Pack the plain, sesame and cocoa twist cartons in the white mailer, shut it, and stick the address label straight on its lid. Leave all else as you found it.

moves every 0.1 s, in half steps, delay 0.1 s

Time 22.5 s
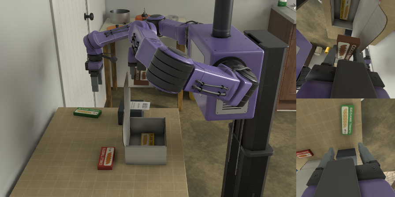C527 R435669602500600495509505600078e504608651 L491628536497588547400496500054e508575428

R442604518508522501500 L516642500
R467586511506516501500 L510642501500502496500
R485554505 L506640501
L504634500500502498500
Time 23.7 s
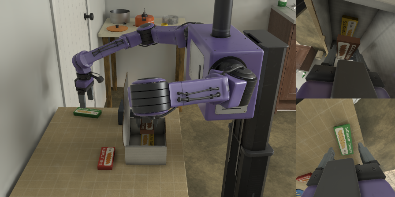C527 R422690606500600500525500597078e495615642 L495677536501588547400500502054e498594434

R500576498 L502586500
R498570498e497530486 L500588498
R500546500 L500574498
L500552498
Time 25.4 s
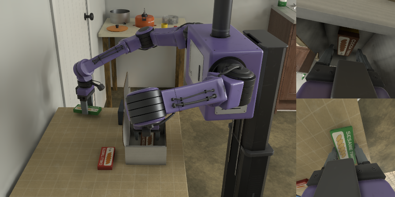C527 R423698605500600500524500597054e495619640 L495690536501588547400500502072e495603437

R562374484497480492500 L506372442490468485500
R577372478497476490500 L506372424488458479500
R587378473497472490500 L501378412487448474500
R596384470497468488500 L496384403487440470500
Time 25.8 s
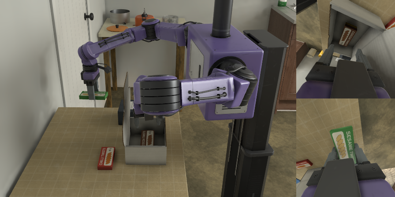C527 R436674602505600498510501599054e502609649 L495665523501591541403511477072e507587423

R604392469497464488500 L486390398487430467500
R608398465499460486500e534474522 L474398399488420463500
R613404461503456486500 L458412405490412459500
R615410458505454486500 L441428413492408457500
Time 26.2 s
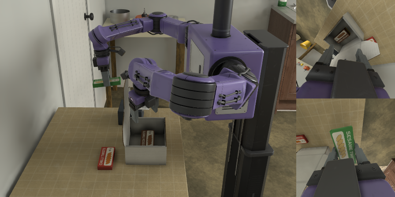C527 R452657596511599499490502599054e508604653 L492649507502593536423524441072e520582413

R617418456509450487500 L423450428495404455500
R620426450511446487500 L409468442499404456500
R623438442514442485500 L396486455501404454500
R621450434514438485500e457462465 L385500466505404456500
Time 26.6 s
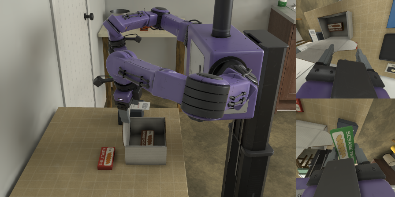C527 R473643588516598509461498592054e509598654 L479640495507593537476537410072e527581409

R617468422514432485500e437464449 L378516473509406457500
R608486409510426485500e417470425 L374526477513408457500
R587516394501424488500e405494408 L374534477516410457500
R564544384491424491500e404528398 L376538475522412458500
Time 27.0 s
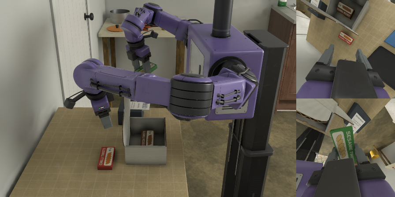C527 R494638572516596524423497563054e495591642 L455643490508587548545540420072e517584414

R536570381481428494500e416570401 L380542473529416457500
R514588383474434499500 L386544472535420457500
R499600395472444503500e459626429 L393544469539426456500
R490606406469452507500e485640448 L397542465543432454500
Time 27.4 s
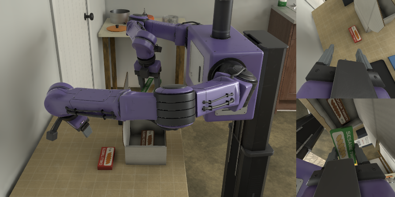C527 R498650554509598519405503531054e484600628 L437650486504576564582534455072e511591417

R488610424471462507500e509642467 L405542464545438454500
R488614440475468507500e530640485 L413540465545444454500
R490604459481476508500e539618496 L427536468541452458500
R495586475485484507500e542592504 L441530472534462465500
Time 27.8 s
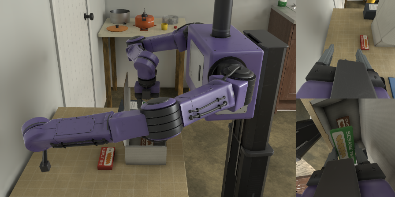C527 R496672540502600504400502506054e486629621 L419657479495554584599510499072e503606425

R497554488e531558507 L464518482522476478500
R500526496e517528506 L483508492
hold
hold
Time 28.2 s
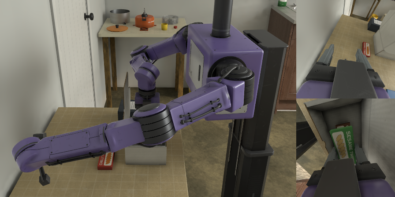C527 R495679539500600501400500503054e489636621 L414659477491547588599500510072e500611429

hold
R500526498500498500500
R498550498
R500568500e530542505
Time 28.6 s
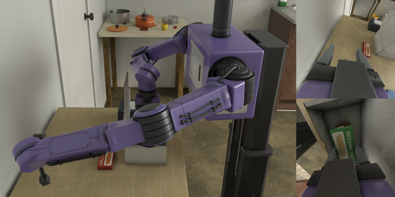C527 R496681539500600501400500502054e490637621 L414660477491547588599500510072e500611429

R500566500e532542505
R500554502e528534505
R500540500
R500522500
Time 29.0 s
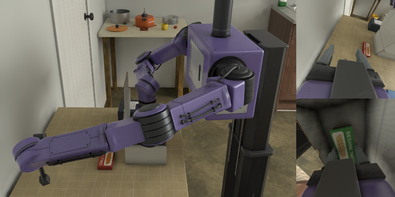C527 R495692539500600501400500502054e495644622 L414659477491547588599500510072e500611429

hold
hold
hold
R500500500500500500518
hold
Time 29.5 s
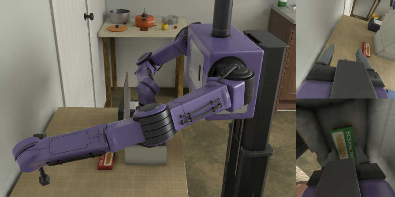C527 R495694539500600501400500502054e496645622 L414660477491547588599500510072e500611429

hold
hold
R500494500
R500472500
